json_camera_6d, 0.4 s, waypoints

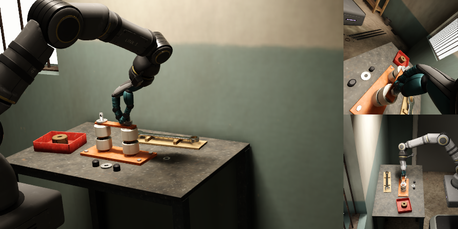R -119 12 1437, 8 95 29, -84 -10 54, 0, tips 21 44 100, 20 51 106, 5 48 105. Base. Camera 1319, -6 -96 -28
{"arm": {"position": [-0.119, 0.012, 1.437], "rotation": [-0.541, 0.282, -0.792, -0.837, -0.097, 0.538], "gripper": 0.000, "thumb": [0.021, 0.044, 0.100], "index": [0.020, 0.051, 0.106], "middle": [0.005, 0.048, 0.105]}, "base": [0.000, 0.000, 0.000]}

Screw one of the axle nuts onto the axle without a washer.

{"arm": {"position": [-0.114, 0.014, 1.435], "rotation": [0.407, 0.239, -0.882, -0.911, 0.175, -0.373], "gripper": 0.022, "thumb": [0.004, 0.013, 0.105], "index": [0.019, 0.049, 0.105], "middle": [0.005, 0.048, 0.105]}, "base": [0.000, 0.000, 0.000]}
